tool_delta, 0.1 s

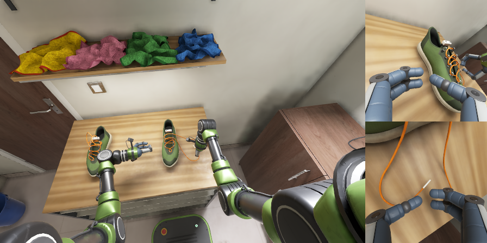R 92 871 450, -8 95 31, 18 -29 94, 13, tips 0 -16 129, 12 15 131, -12 14 131. L -197 806 427, 56 50 67, 83 -41 -38, 10, tips 0 15 130, 12 -13 131, -12 -13 131. Base. Camera 1785, 0 80 60, 100 0 0

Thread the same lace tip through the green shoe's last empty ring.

R495495494519490557501t500500500i500500500m500500500 L500500500500500500501t500499500i500500500m500500500 B500500500
